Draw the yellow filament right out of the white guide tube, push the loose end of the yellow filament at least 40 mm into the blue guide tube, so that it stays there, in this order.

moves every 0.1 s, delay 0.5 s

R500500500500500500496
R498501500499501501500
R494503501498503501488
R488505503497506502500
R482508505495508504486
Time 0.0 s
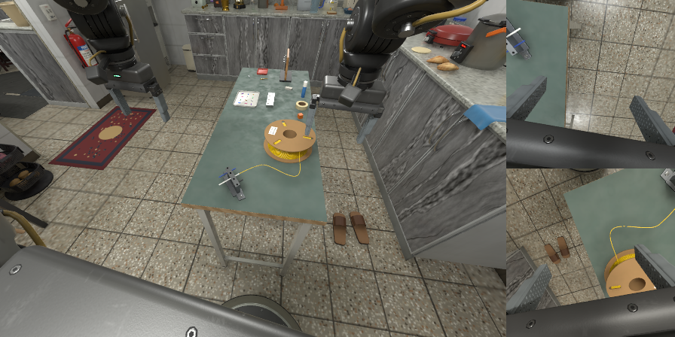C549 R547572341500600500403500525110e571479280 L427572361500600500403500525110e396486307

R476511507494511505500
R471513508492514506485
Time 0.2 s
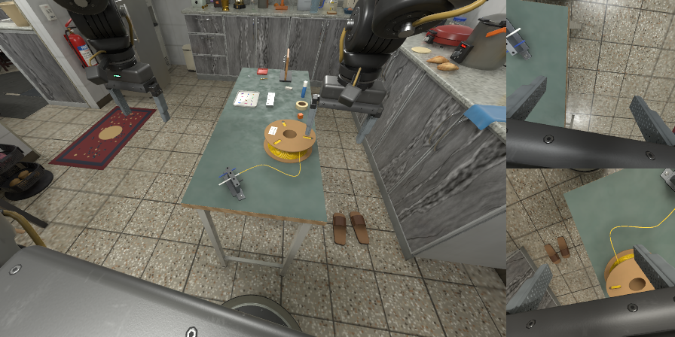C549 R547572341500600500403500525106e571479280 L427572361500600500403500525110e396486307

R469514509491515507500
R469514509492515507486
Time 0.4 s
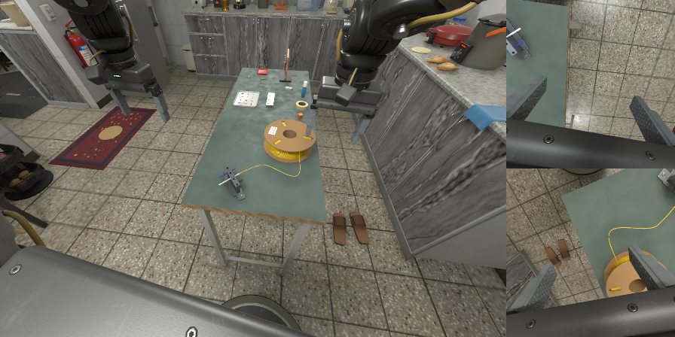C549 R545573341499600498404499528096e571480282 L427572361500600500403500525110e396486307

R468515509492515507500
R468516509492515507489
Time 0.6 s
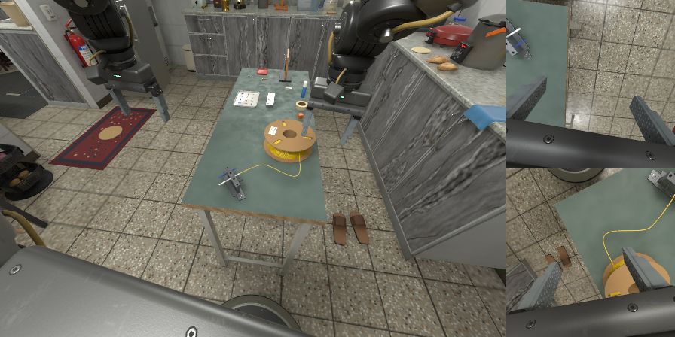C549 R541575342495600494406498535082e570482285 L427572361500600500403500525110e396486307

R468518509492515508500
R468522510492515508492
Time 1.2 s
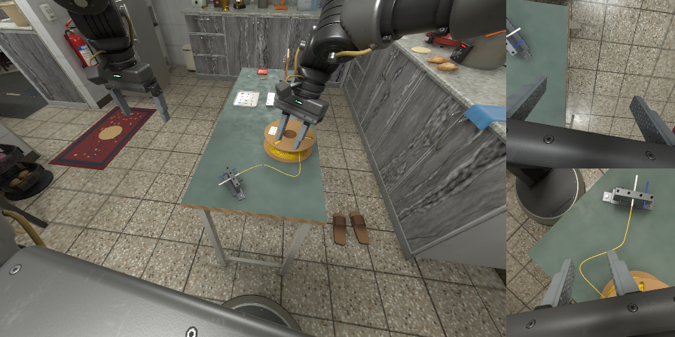C549 R520585348476595480424495565043e567499299 L427572361500600500403500525110e396486307

R480519507495509504500
R487513505497506503500
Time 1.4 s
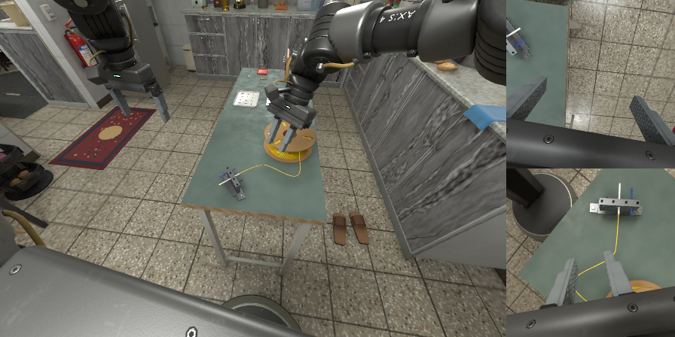C549 R513590350468592477433495574035e566507304 L427572361500600500403500525110e396486307

R493506502499504502500
R497502500
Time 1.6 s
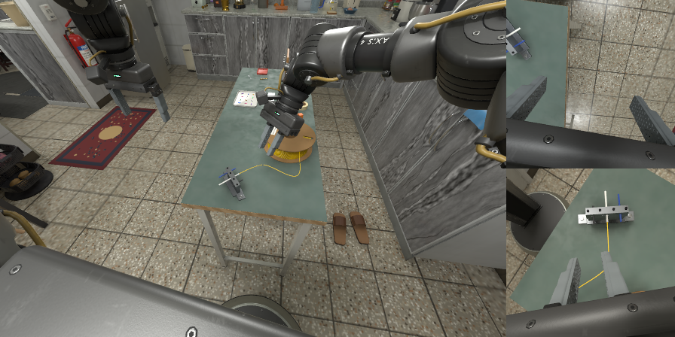C549 R506597352461589475442497581029e565516308 L427572361500600500403500525110e396486307

hold
hold
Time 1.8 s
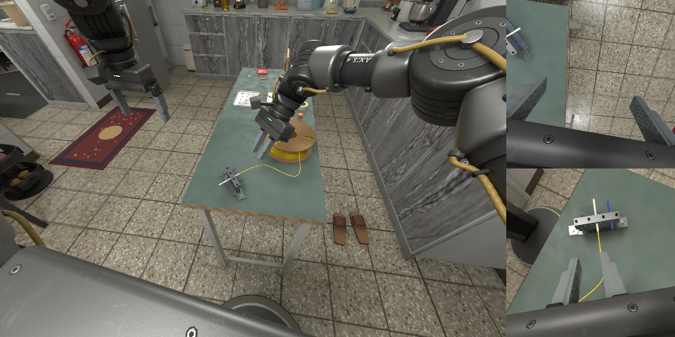C549 R502601354456586474447499585026e563523310 L427572361500600500403500525110e396486307

R500501500
R498506499
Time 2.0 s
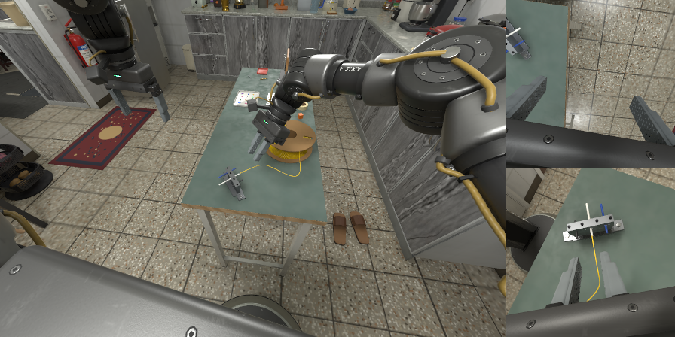C549 R498604355453584474452501588026e562528312 L427572361500600500403500525110e396486307

R494513496500500500496
R489522494500500501500
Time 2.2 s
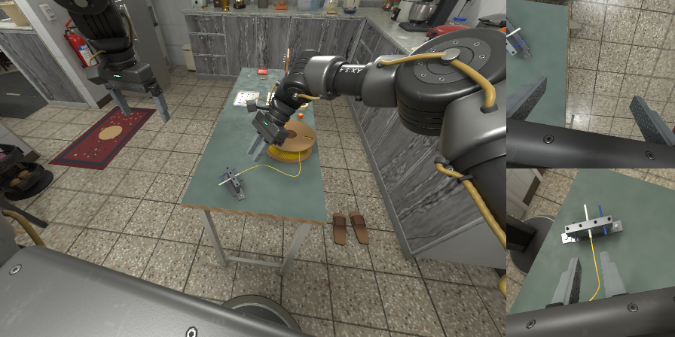C549 R498604355452584474453500588026e562528312 L427572361500600500403500525110e396486307

R486528492500500501494
R488524494
R492516496
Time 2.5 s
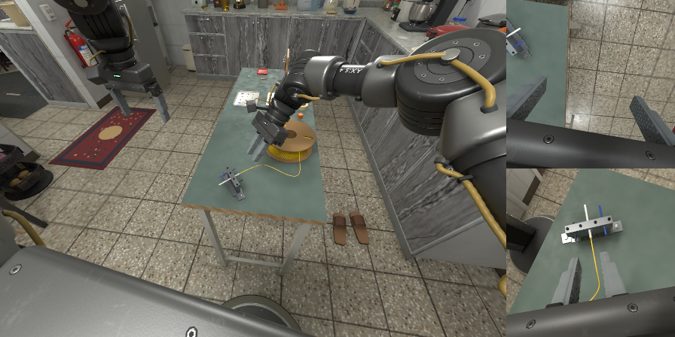C549 R498604355452584474453500588026e562529312 L427572361500600500403500525110e396486307

R496508498
R499502499
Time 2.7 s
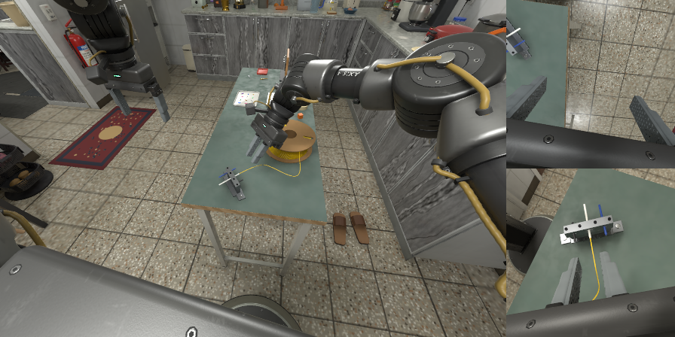C549 R497607355452584474453500588026e562530312 L427572361500600500403500525110e396486307

hold
hold
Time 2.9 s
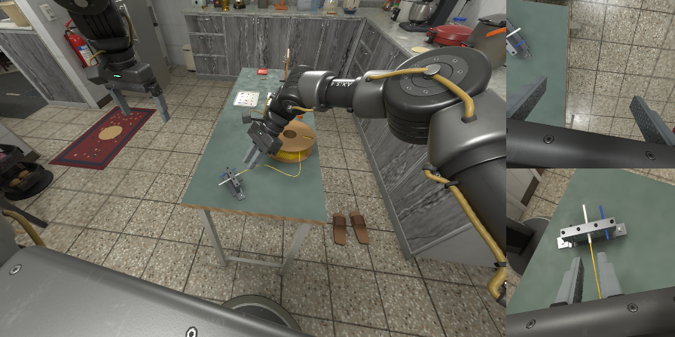C549 R493613353452584474453500588020e561534313 L427572361500600500403500525110e396486307

R499502499500500500497
R498504499500500500494
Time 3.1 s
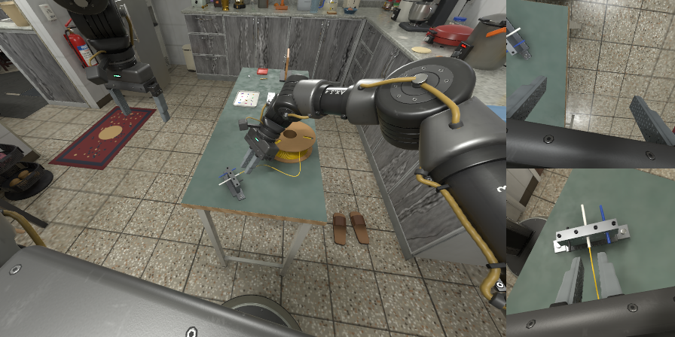C549 R492617352452584474453500588020e560537313 L427572361500600500403500525110e396486307

R497505499
R497505499
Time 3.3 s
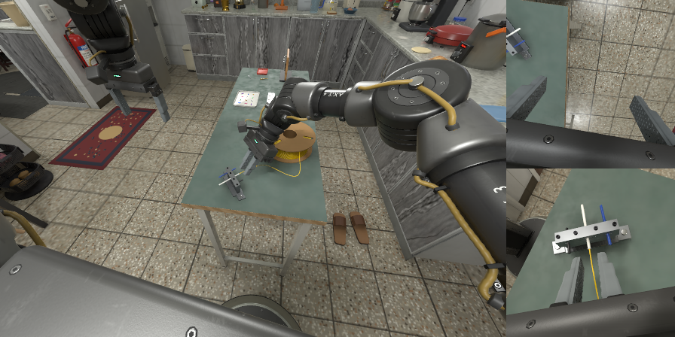C549 R491618352452584474453500588020e559537314 L427572361500600500403500525110e396486307

hold
R500501500
R501500500500500500486
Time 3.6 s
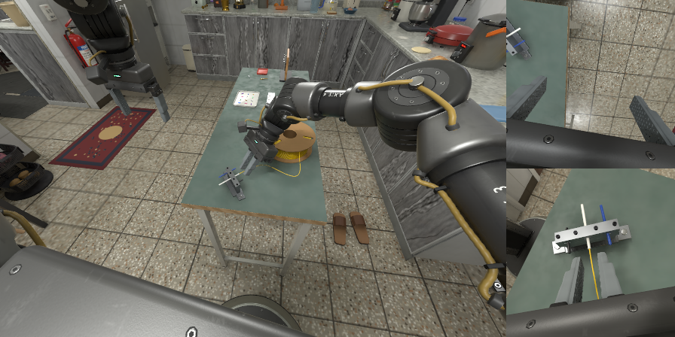C549 R491618352452584474453500588017e559537314 L427572361500600500403500525110e396486307

hold
hold
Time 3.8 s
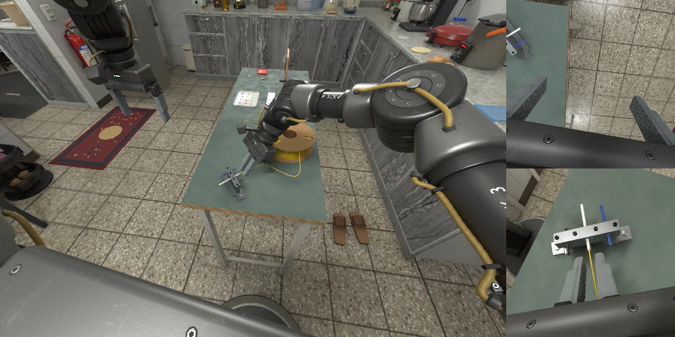C549 R490619352452584474453500588014e559538314 L427572361500600500403500525110e396486307

hold
hold
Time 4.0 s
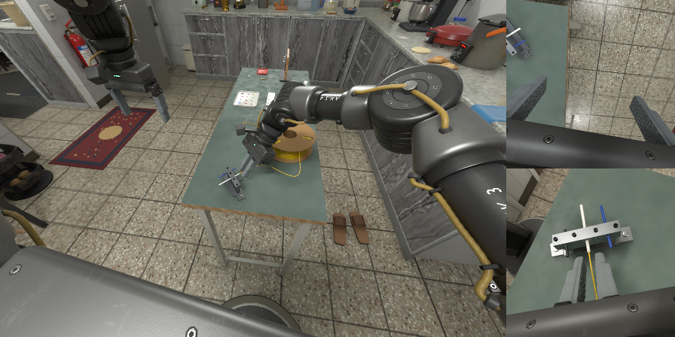C549 R490620351452584474453500588014e558539314 L427572361500600500403500525110e396486307

R503499501
R506499503
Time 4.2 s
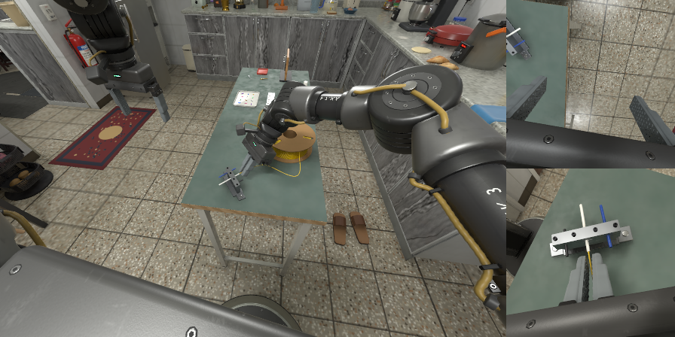C549 R490620351452584474453500588001e558539314 L427572361500600500403500525110e396486307

R511497505
R514496507
R517496509
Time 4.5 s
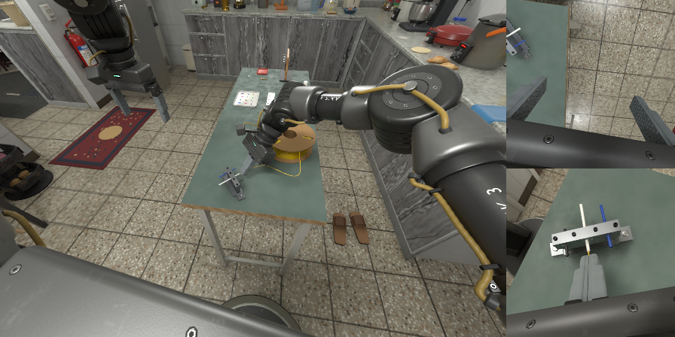C549 R490620351452584474453500588000e558539314 L427572361500600500403500525110e396486307

R518496509
R517496509
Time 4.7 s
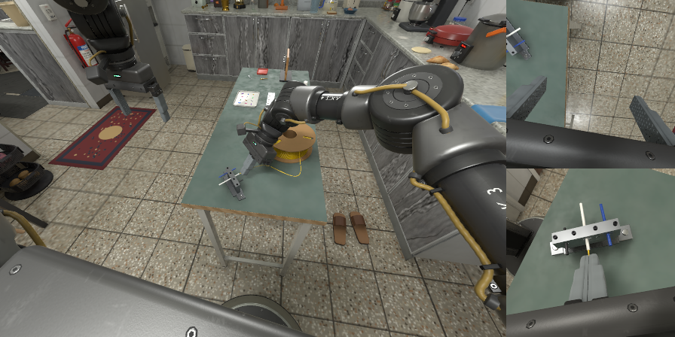C549 R491620352452584474453500588000e559539314 L427572361500600500403500525110e396486307

R516496509
R513497507
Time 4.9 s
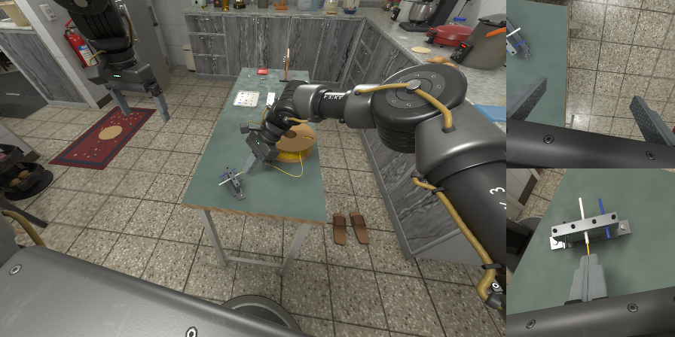C549 R494619353452584474453500588000e560538314 L427572361500600500403500525110e396486307

R508498503
R503499502
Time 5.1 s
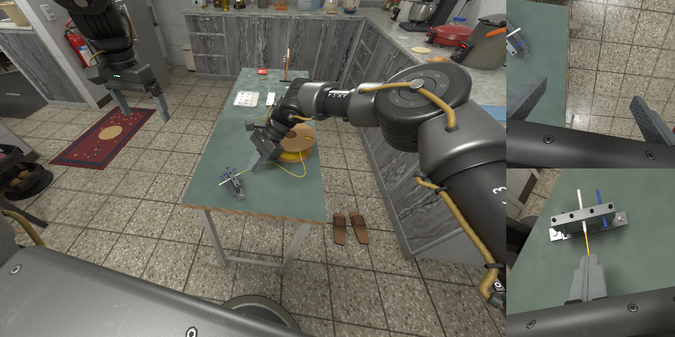C549 R497619355452584474453500588000e561538314 L427572361500600500403500525110e396486307

hold
R500500499
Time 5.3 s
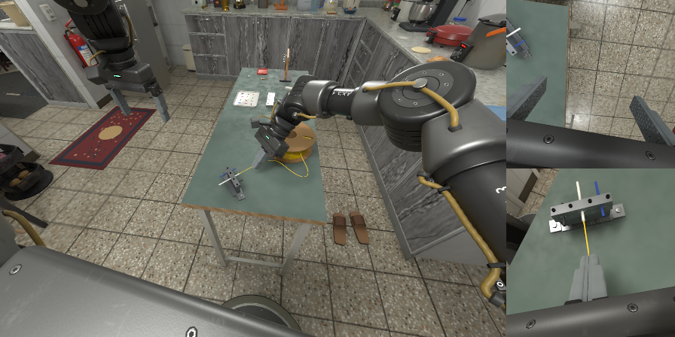C549 R501618357452584474453500588000e562538314 L427572361500600500403500525110e396486307

hold
hold
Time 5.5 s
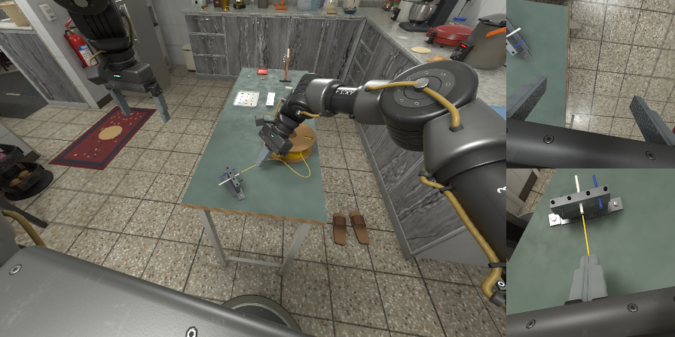C549 R503617358452584474453500588000e563537314 L427572361500600500403500525110e396486307

R498500503
R495500506500500499500
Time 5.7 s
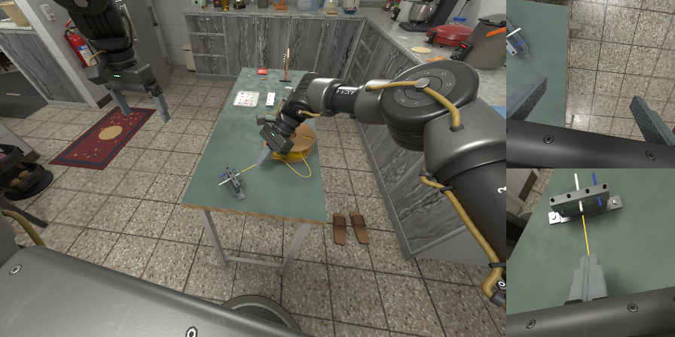C549 R504617359452584474453500588000e563537314 L427572361500600500403500525110e396486307

R492500509501499498500
R491500512501499498500
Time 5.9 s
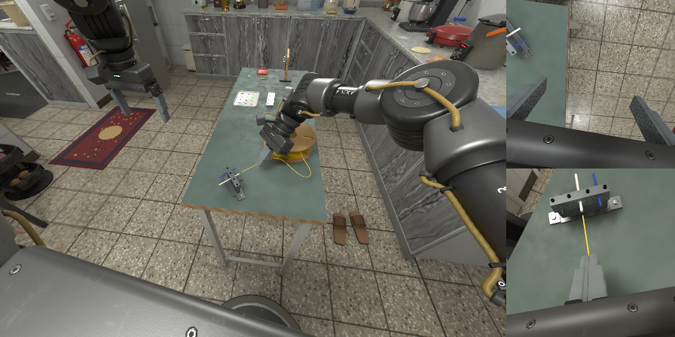C549 R504617359452584474453500588000e563537314 L427572361500600500403500525110e396486307

R492501510
R494501507501500499500
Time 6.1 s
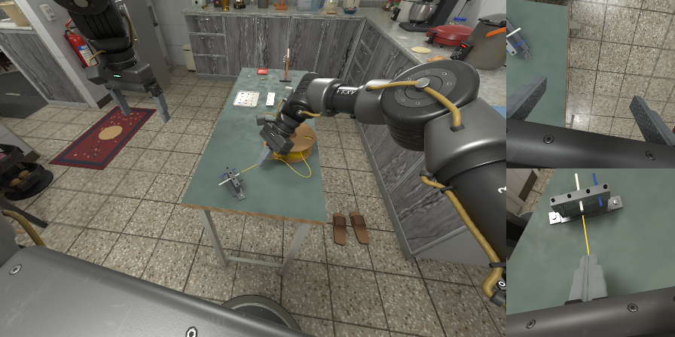C549 R504617359452584474453500588000e563537314 L427572361500600500403500525110e396486307

hold
hold
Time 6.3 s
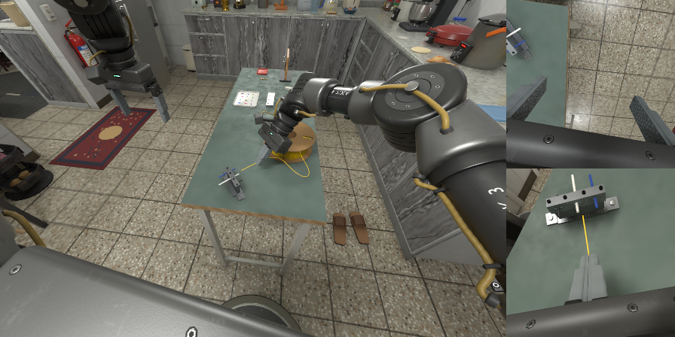C549 R502617361453584474453500588000e560538314 L427572361500600500403500525110e396486307

hold
hold
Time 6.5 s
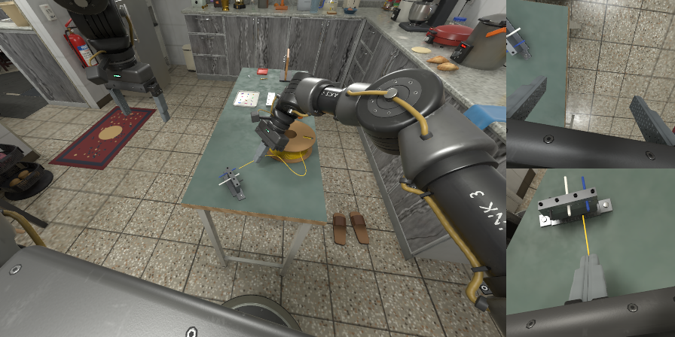C549 R501617363454585474452500588000e555540314 L427572361500600500403500525110e396486307

hold
hold
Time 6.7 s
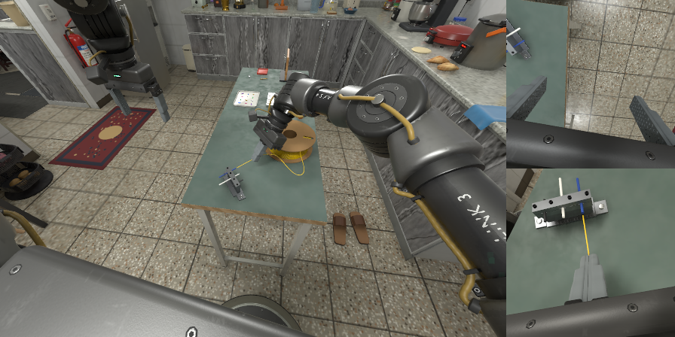C549 R499617364455585475452500588000e552542313 L427572361500600500403500525110e396486307

R499500499
hold
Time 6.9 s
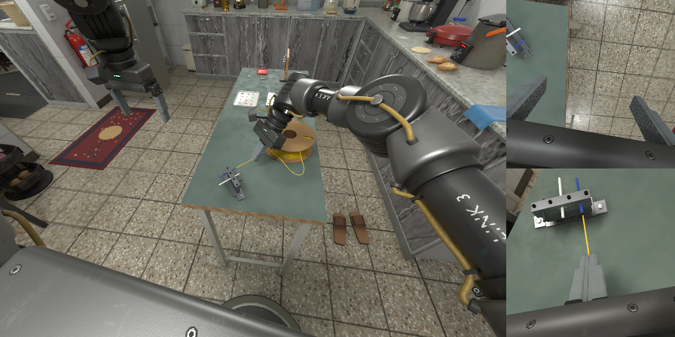C549 R499617364455585475452500588000e552542314 L427572361500600500403500525110e396486307

R497500498
R496500497
R496501497
R497501498
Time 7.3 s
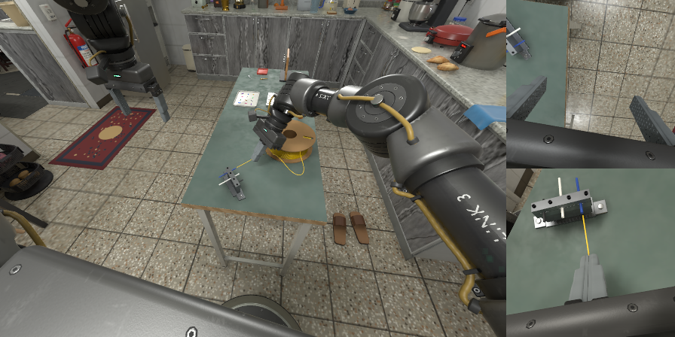C549 R499617364454585475452500588000e552542313 L427572361500600500403500525110e396486307

hold
hold
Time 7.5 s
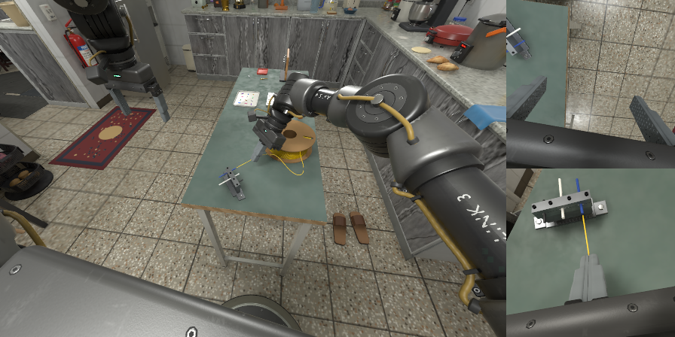C549 R499617364454585475452500588000e552542313 L427572361500600500403500525110e396486307

hold
R498500499
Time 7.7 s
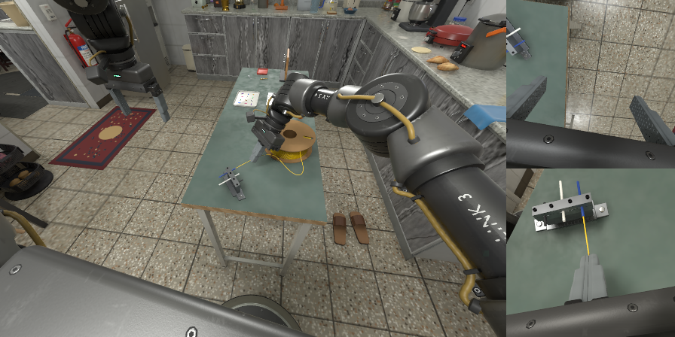C549 R498617363455585475452500588000e552541313 L427572361500600500403500525110e396486307

R496501498
R493501496
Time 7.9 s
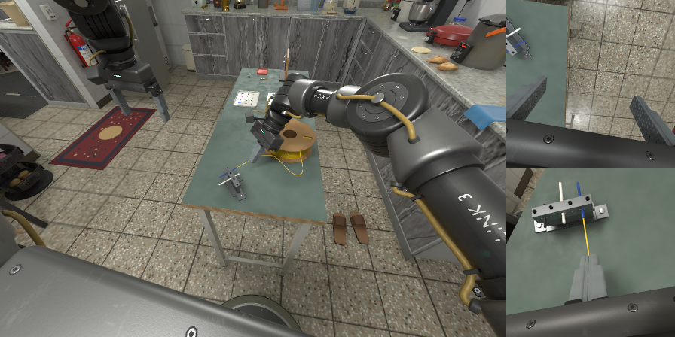C549 R497618363455586475452500588000e551541313 L427572361500600500403500525110e396486307

R490502494
R488502494
R488502494
